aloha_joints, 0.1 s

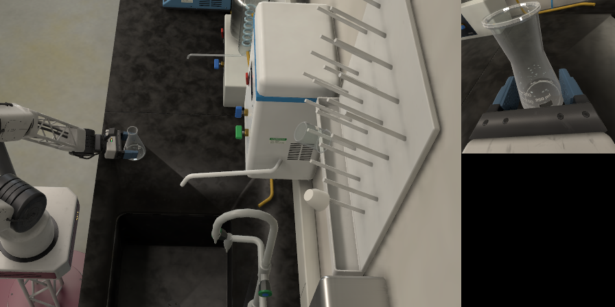R joints -57 -51 83 116 61 -56 152, 381 305 46, 96 14 -25, 15 -99 -1, 70. Camera 620 -1135 2052, 5 58 -82, 100 0 6
[-0.994, -0.894, 1.453, 2.019, 1.057, -0.982, 2.649, 0.74]

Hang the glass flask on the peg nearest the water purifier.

[-0.995, -0.893, 1.453, 2.020, 1.058, -0.983, 2.649, 0.61]
